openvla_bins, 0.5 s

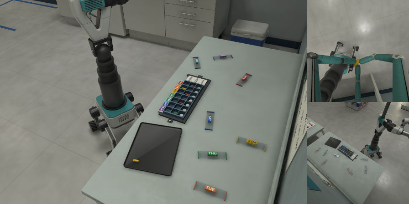R -391 -617 1983, 6 73 68, 96 -23 16, 11, tips 0 -12 167, 10 6 167, -11 6 167. Base. Camera 1744, -7 -73 -68

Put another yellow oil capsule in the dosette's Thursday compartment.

135 125 119 127 122 121 10 128 128 128 128 128 128 128 128 128 128 128 128
